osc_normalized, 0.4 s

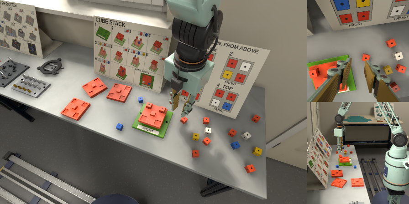R 598 -161 97, 0 1 -100, -34 -94 -1, 37. Camera 247 -213 619, 53 26 -81, 38 -92 -4

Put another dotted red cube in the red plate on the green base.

[0.014, -0.144, -0.156, 0.005, 0.006, -0.173, 0.58]
